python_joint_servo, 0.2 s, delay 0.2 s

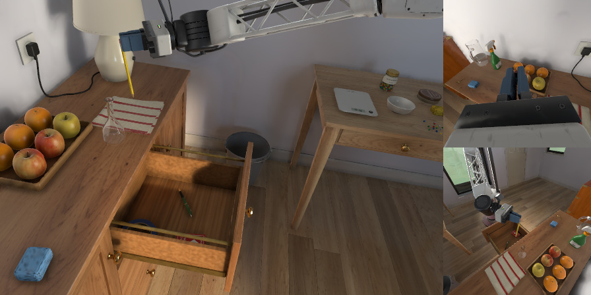R joints -26 34 15 66 104 47 59, 1027 650 567, 31 95 -12, 95 -30 7, 7. Camera 277 945 874, 59 -51 -62, -59 -80 10
arm.servo_j([-0.462, 0.585, 0.261, 1.151, 1.821, 0.822, 1.024])
arm.gripper.move(0.007)

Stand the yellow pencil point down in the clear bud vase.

arm.servo_j([-0.469, 0.695, 0.241, 1.018, 1.968, 0.796, 1.022])
arm.gripper.move(0.000)
